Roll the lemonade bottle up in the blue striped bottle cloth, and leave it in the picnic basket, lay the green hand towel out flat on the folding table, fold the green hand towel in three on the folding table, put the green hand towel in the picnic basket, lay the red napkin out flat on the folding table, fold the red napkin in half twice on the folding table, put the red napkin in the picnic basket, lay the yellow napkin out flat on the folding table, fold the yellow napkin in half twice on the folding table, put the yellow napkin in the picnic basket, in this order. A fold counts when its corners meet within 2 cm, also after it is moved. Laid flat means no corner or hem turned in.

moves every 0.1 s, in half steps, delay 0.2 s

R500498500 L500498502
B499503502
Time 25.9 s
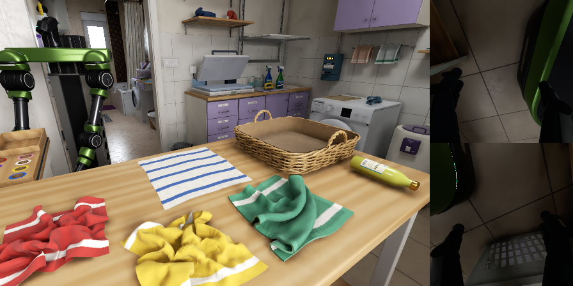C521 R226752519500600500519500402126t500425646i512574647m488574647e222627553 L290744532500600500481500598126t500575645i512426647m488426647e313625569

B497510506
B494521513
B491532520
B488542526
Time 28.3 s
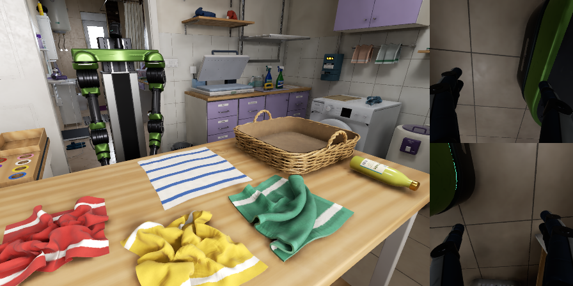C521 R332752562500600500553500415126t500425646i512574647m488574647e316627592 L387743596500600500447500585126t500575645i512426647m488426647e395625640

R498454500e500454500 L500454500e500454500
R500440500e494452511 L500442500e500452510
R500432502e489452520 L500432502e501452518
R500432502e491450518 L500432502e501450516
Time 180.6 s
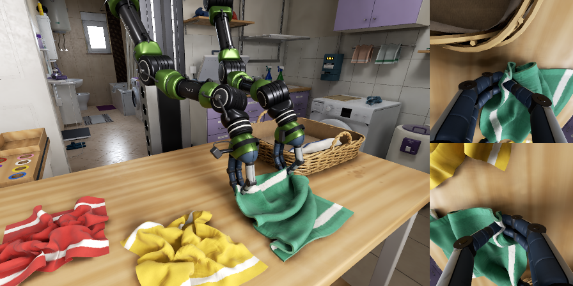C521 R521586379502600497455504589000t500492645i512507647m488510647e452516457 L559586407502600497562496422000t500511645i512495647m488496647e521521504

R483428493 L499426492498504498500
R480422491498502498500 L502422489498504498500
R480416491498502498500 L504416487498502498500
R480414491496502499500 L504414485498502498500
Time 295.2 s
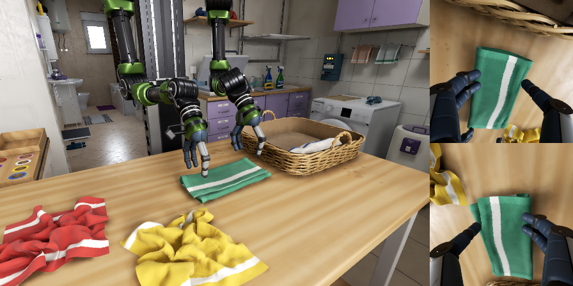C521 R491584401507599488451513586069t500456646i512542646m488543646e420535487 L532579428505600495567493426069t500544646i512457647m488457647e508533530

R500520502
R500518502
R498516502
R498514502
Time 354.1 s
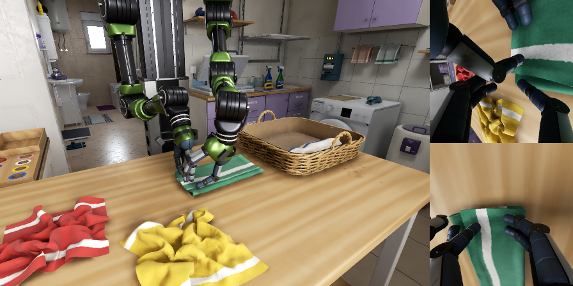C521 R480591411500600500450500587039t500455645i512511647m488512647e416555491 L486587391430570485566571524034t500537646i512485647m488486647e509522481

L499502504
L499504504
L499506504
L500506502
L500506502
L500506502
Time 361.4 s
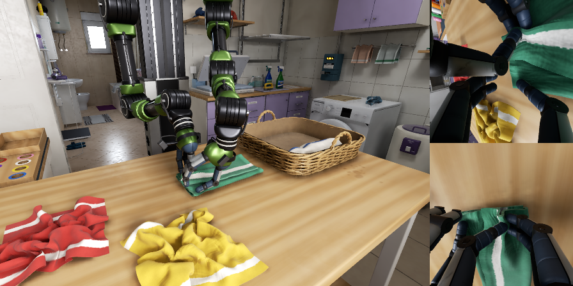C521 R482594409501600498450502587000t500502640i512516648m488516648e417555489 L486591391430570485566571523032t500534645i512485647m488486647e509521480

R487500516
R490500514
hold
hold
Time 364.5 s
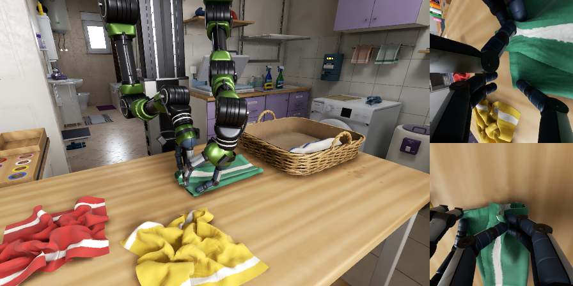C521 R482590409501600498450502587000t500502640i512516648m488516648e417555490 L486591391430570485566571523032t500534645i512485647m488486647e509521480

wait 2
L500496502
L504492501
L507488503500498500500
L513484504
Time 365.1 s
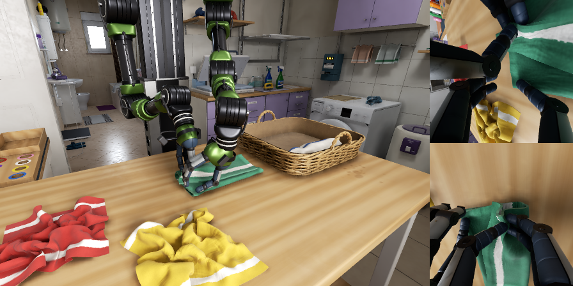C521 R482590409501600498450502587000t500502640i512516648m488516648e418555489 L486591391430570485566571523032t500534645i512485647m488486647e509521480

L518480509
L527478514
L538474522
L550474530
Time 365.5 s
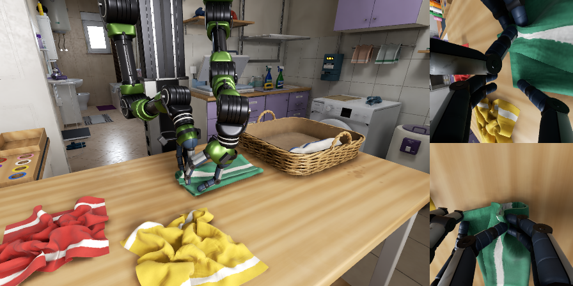C521 R482590409501600498450502587000t500502640i512516648m488516648e418555489 L488589391430570485566571524034t500536646i512485647m488486647e510522481

L559474537
L568476541
L570478543501496492500
L573480549503494481500
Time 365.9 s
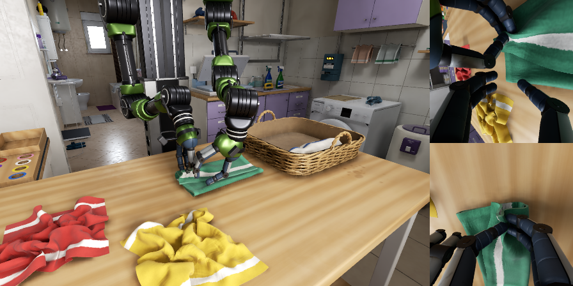C521 R482590409501600498450502587000t500502640i512516648m488516648e418555489 L495585395430570485566571524034t500537646i512485647m488486647e513527485

L574480555503490471500
L577482560504488465500
L582484567504488461500
L582486569506488463500
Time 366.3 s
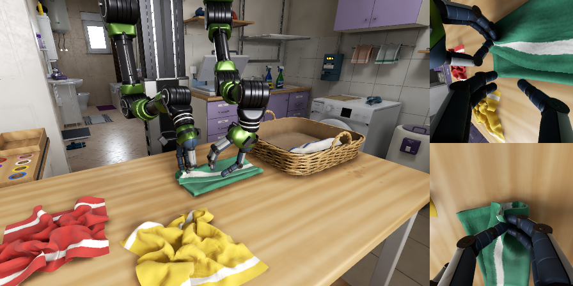C521 R482590409501600498450502587000t500502640i512516648m488516648e418555489 L507582402436575483571565526034t500537646i512485647m488486647e516533492

L564490554504492473500
hold
L514498514501498494500
hold
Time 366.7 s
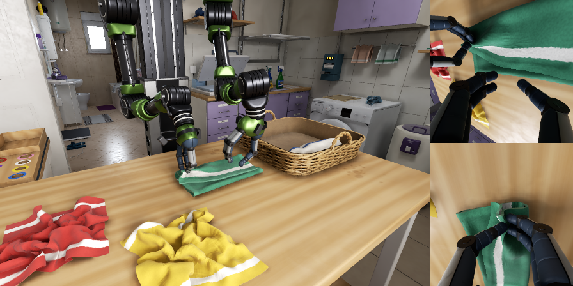C521 R482590409501600498450502587000t500502640i512516648m488516648e418555489 L519580412453587482580550532034t500537646i512485647m488486647e516539500

hold
hold
hold
hold
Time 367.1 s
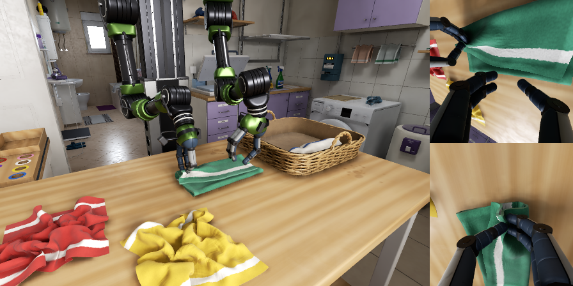C521 R482590409501600498450502587000t500502640i512516648m488516648e418555489 L521580413456588482581548533034t500537646i512485647m488486647e516539501

R502500498
R505500493
R507502491
R507502491
R505502495
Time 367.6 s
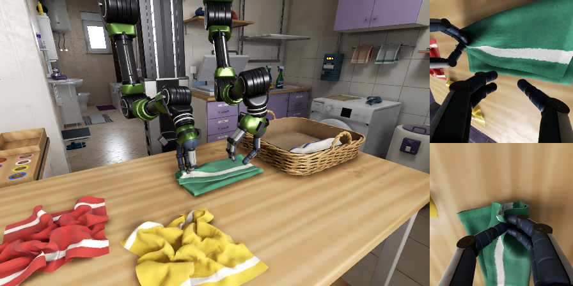C521 R483590408501600498450502587000t500502640i512516648m488516648e418555488 L521580413456588482581548533034t500537646i512485647m488486647e516539501

R504502497
R502504500
R500508502
R498510502
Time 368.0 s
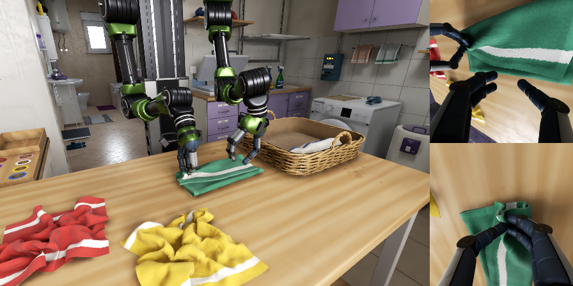C521 R484591407501600498450502587000t500502640i512516648m488516648e419555487 L521580413456588482581548533034t500537646i512485647m488486647e516539501

R498510502
R498512502
R500512502
hold
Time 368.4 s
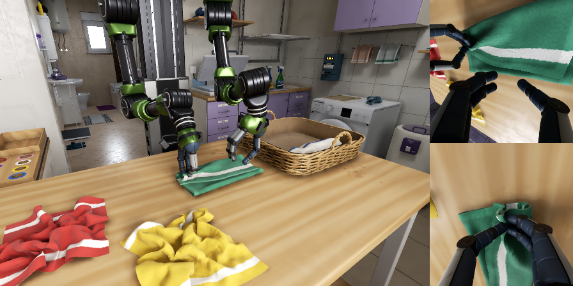C521 R484593407501600498450502586000t500502640i512516648m488516648e419555488 L521580413456588482581548533034t500537646i512485647m488486647e516539501

R500504502
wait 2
R498498502
R498494502
R498490502
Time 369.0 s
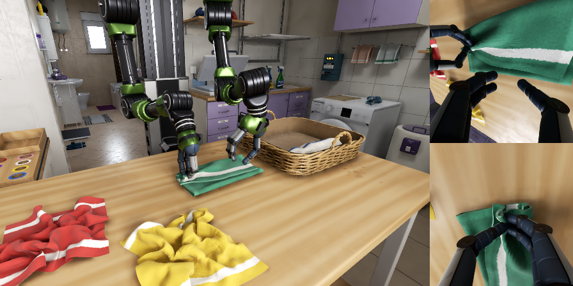C521 R484594407501600498450502587000t500502640i512516648m488516648e419555488 L521580413456588482581548533034t500537646i512485647m488486647e516539501

R499488504
R497490507
R495492509
R492496512
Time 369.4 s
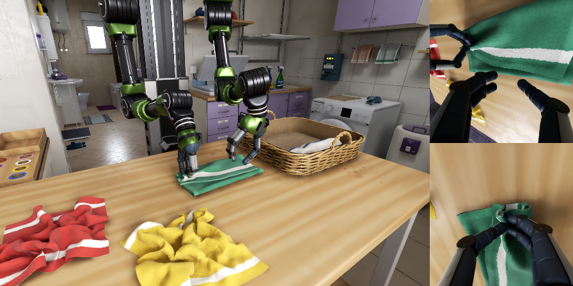C521 R483593407501600498450502587000t500502640i512516648m488516648e419555488 L521580413456588482581548533034t500537646i512485647m488486647e516539501

R492498513
R494500511
R495504509
R497506505
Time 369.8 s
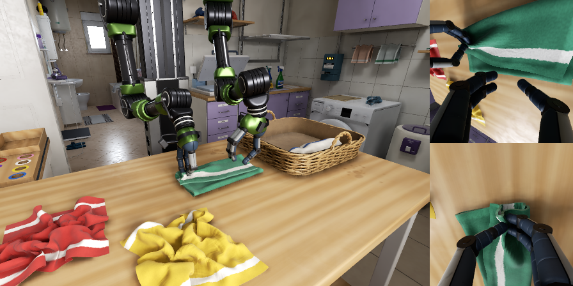C521 R483592408501600498450502587000t500502640i512516648m488516648e418555489 L521580413456588482581548533034t500537646i512485647m488486647e516539501

R499510504
R498510502
R498510502
R498508502
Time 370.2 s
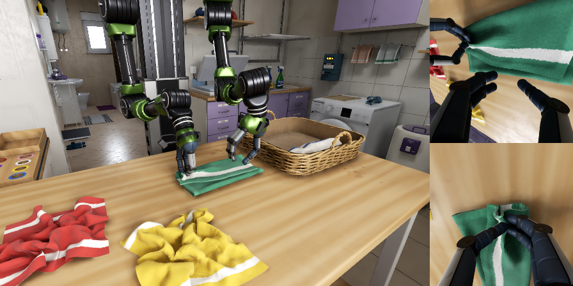C521 R482593409501600498450502586000t500502640i512516648m488516648e417555490 L521580413456588482581548533034t500537646i512485647m488486647e516539501

hold
hold
hold
Rt500484506
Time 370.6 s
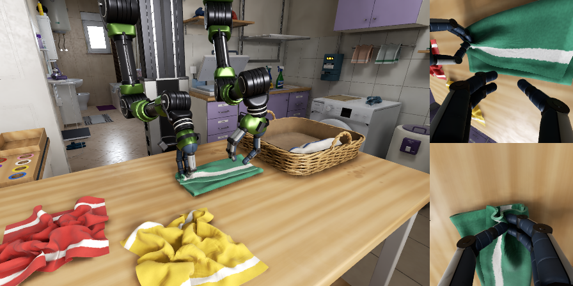C521 R482594409501600498450502587000t500502639i512516648m488516648e417555490 L521580413456588482581548533034t500537646i512485647m488486647e516539501

Rt500480506
Rt500472509
Rt500469507
Rt500468504
Rt500468501
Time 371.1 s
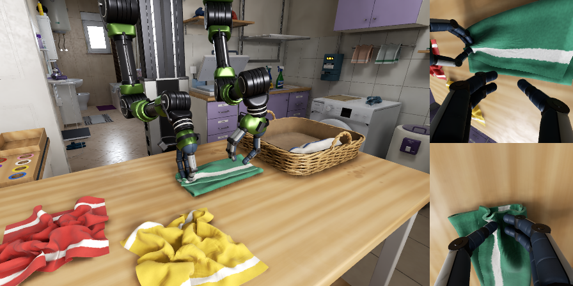C521 R482595409501600498450502587013t500481647i512512647m488512647e417555490 L521580413456588482581548533034t500537646i512485647m488486647e516539501

Rt500470499
Rt500476498
Rt500481497
R500502502502500500500t500484497
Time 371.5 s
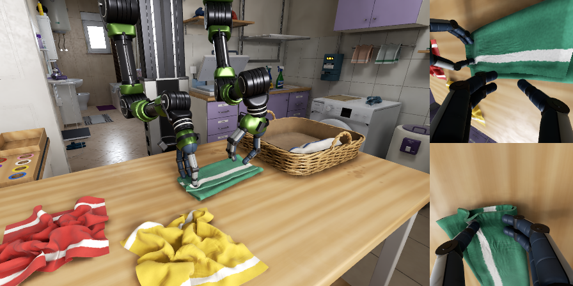C521 R482594409501600498450503586044t500449650i512510646m488510646e417555490 L521580413456588482581548533034t500537646i512485647m488486647e516539501

Rt500486497
Rt500489498
hold
hold
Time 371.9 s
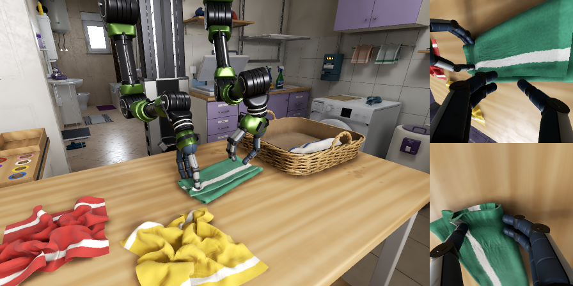C521 R482595409501600498450502586063t500430647i512511647m488511647e417555490 L521580413456588482581548533034t500537646i512485647m488486647e516539501

hold
R500492500
R500488500
R500482500
R500482502
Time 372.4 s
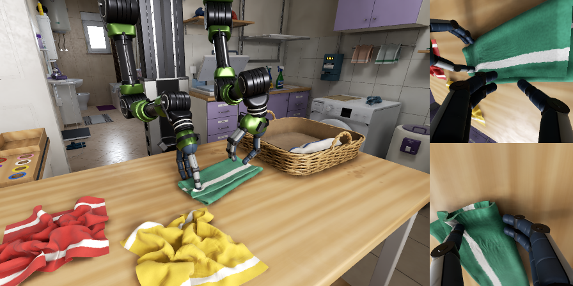C521 R482594409501600499450502586068t500426646i512511647m488511647e417555490 L521580413456588482581548533034t500537646i512485647m488486647e516539501

R500480502t500499500
R500480502
R500482500498500500500
hold
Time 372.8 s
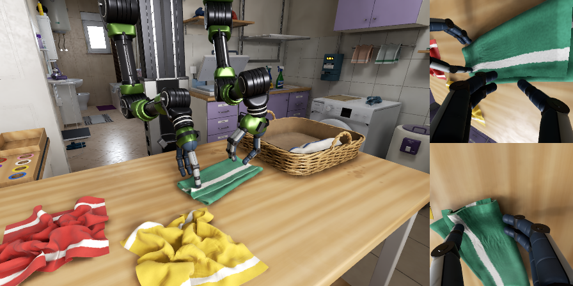C521 R482592409501600499450502587069t500425646i512511647m488511647e417555489 L521580413456588482581548533034t500537646i512485647m488486647e516539501

hold
hold
R505494493
R512488484
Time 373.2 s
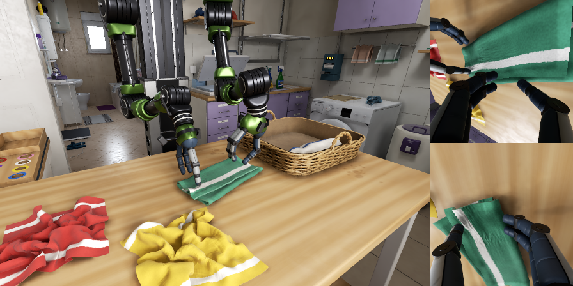C521 R482590409501600498450502587069t500424646i512511647m488511647e417555489 L521580413456588482581548533034t500537646i512485647m488486647e516539501

R514484475
R518482473
R518482473
R518480473
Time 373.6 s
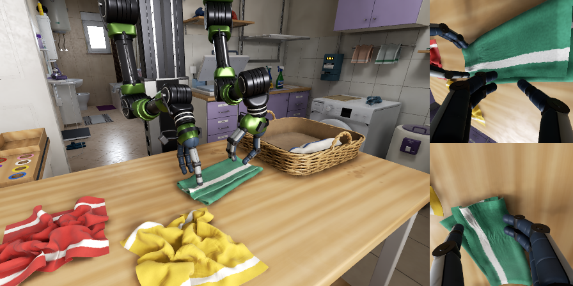C521 R484589406501600498450502586069t500424646i512511647m488511647e419555487 L521580413456588482581548533034t500537646i512485647m488486647e516539501

R511486482
hold
hold
hold
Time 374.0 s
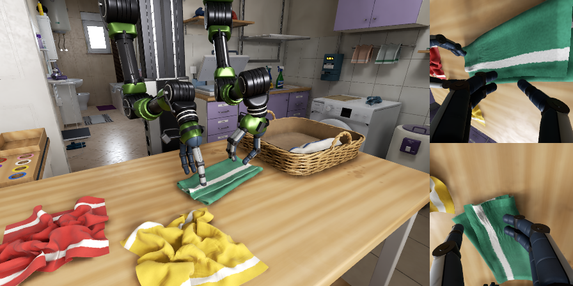C521 R486586402501600498450502586069t500424646i512511647m488511647e423554483 L521580413456588482581548533034t500537646i512485647m488486647e516539501

hold
Rt500501499i500511500m500511500
Rt500506501i500514501m500514501
Rt500525506i500515501m500514501
Rt500533506i500516501m500516501
Rt500533504i500516500m500516500
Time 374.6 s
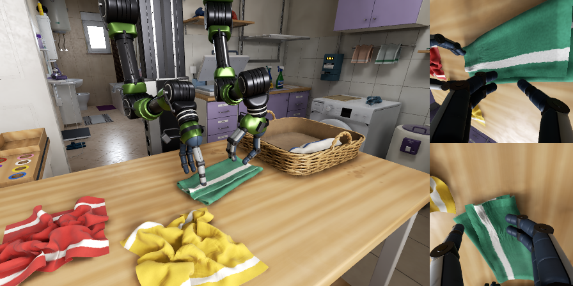C521 R486586402501600498450502587074t500426646i512518647m488518647e423554482 L521580413456588482581548533034t500537646i512485647m488486647e516539501

Rt500533500i500516500m500516500
Rt500526497i500514499m500515499
Rt500520495i500510499m500510499
Rt500513495
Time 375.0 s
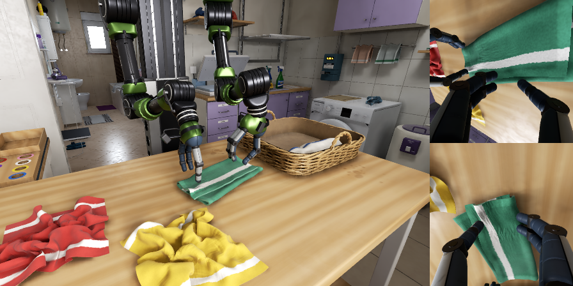C521 R486586402501600498450502587055t500464652i512536648m488536648e423554482 L521580413456588482581548533034t500537646i512485647m488486647e516539501

hold
Rt500503498
hold
hold
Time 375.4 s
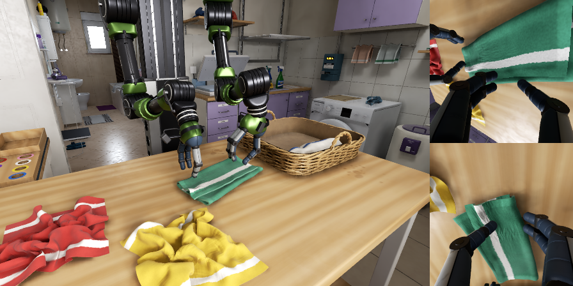C521 R486586402501600498450502587044t500485646i512546647m488546647e423554482 L521580413456588482581548533034t500537646i512485647m488486647e516539501

hold
R510504472500500502500
R517510444501500504500
R522514427499502506500
R523516429499502508500
R516516449
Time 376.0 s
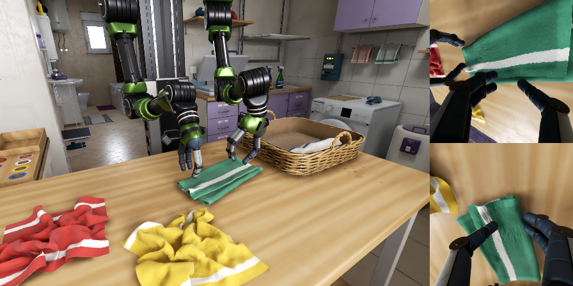C521 R487587399500600498450502587043t500486645i512546647m488546647e425553480 L521580413456588482581548533034t500537646i512485647m488486647e516539501

R511516468499500506500
R504514485
R501512496
R500514502498500500500
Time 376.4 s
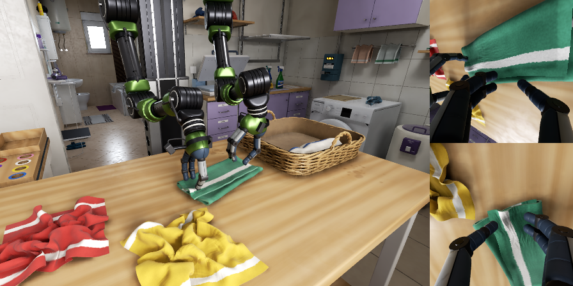C521 R490590389496600498451500587043t500486645i512546647m488546647e430550472 L521580413456588482581548533034t500537646i512485647m488486647e516539501

R500514502
R498514502
R498512502
hold
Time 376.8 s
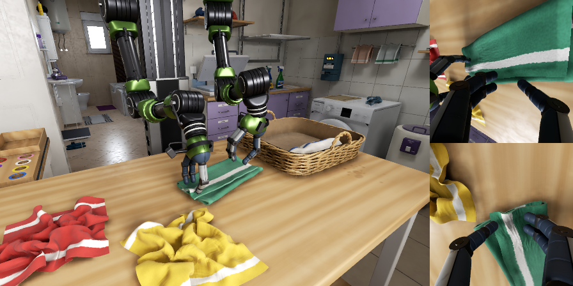C521 R490592388495600498450500587043t500486645i512546647m488546647e431550472 L521580413456588482581548533034t500537646i512485647m488486647e516539501

hold
hold
hold
Ri500482500m500482500
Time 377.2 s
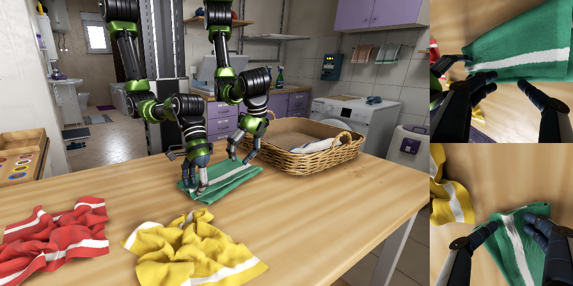C521 R490594388495600497450500587043t500486645i512546647m488546647e430550472 L521580413456588482581548533034t500537646i512485647m488486647e516539501

Ri500487502m500487502
Ri500479498m500479498
Ri500480496m500480496
Ri500480495m500480495
Ri500483496m500483496
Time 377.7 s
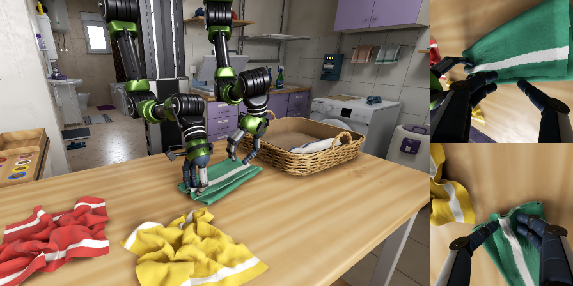C521 R490594388495600497450500587029t500486645i512532648m488532648e430550472 L521580413456588482581548533034t500537646i512485647m488486647e516539501

Ri500485497m500485497
Ri500486497m500486497
Ri500486496m500486496
hold
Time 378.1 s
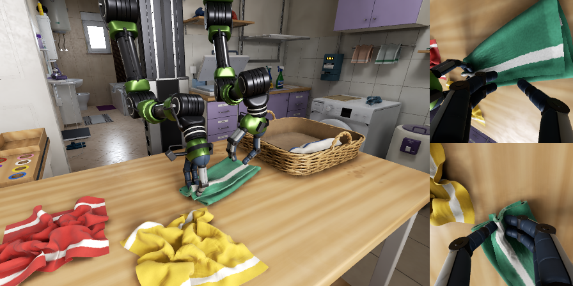C521 R490594388495600497450500587010t500485646i512512643m488512643e430550472 L521580413456588482581548533034t500537646i512485647m488486647e516539501

hold
hold
hold
hold
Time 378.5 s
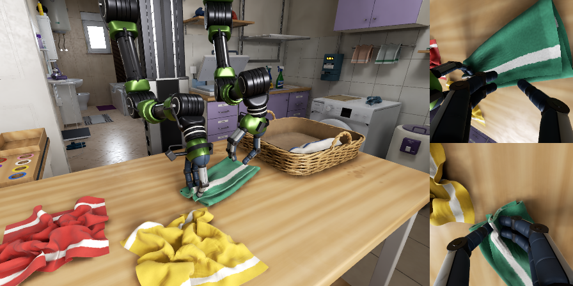C521 R490594388496600497450500587006t500480647i512504642m488504642e430550472 L521580413456588482581548533034t500537646i512485647m488486647e516539501

R500502502502500500500
R500504502504500499500
R500506502
R498506502506502499500
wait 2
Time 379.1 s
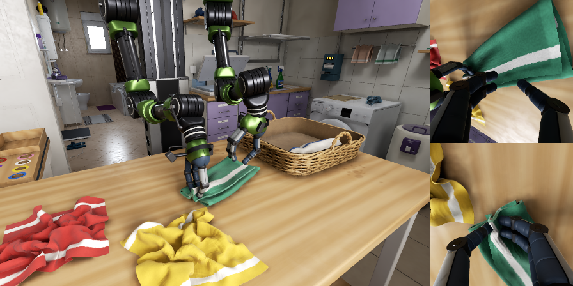C521 R491594388496600499450499587006t500480647i512503642m488504642e431550472 L521580413456588482581548533034t500537646i512485647m488486647e516539501

hold
hold
Ri500510505m500510505
Ri500516504m500516504
Ri500518505m500518505
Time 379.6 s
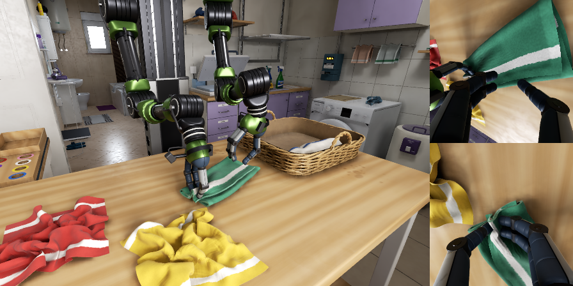C521 R490595388496600500451498587006t500480647i512504642m488504642e431550471 L521580413456588482581548533034t500537646i512485647m488486647e516539501

Ri500517503m500517503
R498502502i500517502m500517502
Ri500517501m500517501
Ri500517500m500517500
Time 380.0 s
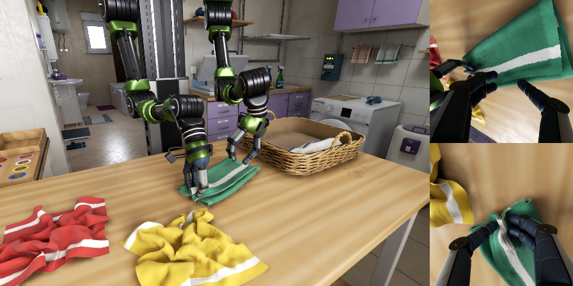C521 R490595388496600501451498587018t500485645i512521647m488521647e431550471 L521580413456588482581548533034t500537646i512485647m488486647e516539501

Ri500516499m500517499
Ri500513499m500513499
hold
hold
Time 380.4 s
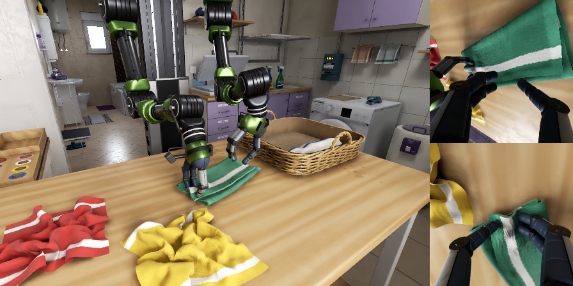C521 R490595388496600501451498587036t500486645i512540647m488539647e431550471 L521580413456588482581548533034t500537646i512485647m488486647e516539501

Ri500502500
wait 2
R491500510500504500500
R484502515500508500500
R477502520500512500500
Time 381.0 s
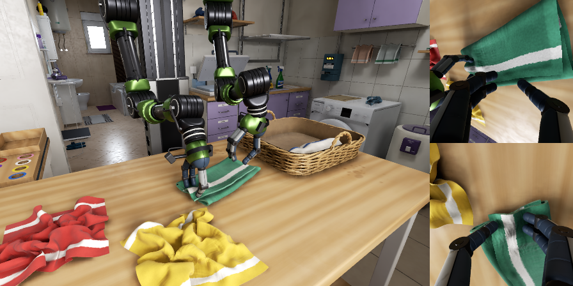C521 R490595388496600501451497587041t500486645i512545646m488544646e431550471 L521580413456588482581548533034t500537646i512485647m488486647e516539501

R473500521498514500500
R473500523498514500500
R473500523500514500500
R474500525500514500500
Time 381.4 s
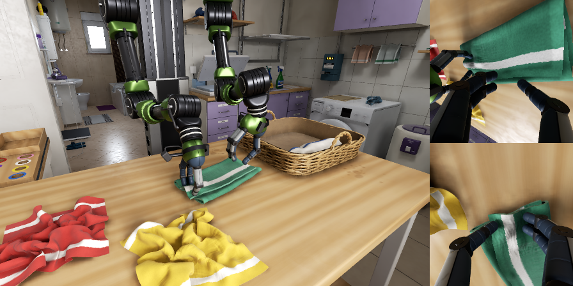C521 R487595391496600501457498590041t500486645i512545646m488544646e429551473 L521580413456588482581548533034t500537646i512485647m488486647e516539501

R474500525500516500500
R474502525500516502500
R476500524500516500500
R476502526500514500500
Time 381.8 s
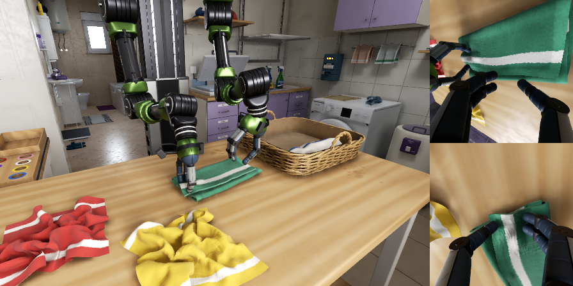C521 R483595394496600501464498593041t500486645i512545646m488544646e426552477 L521580413456588482581548533034t500537646i512485647m488486647e516539501

R476500526500514500500
R476500528500514500500
R478500526498514500500
R483500521
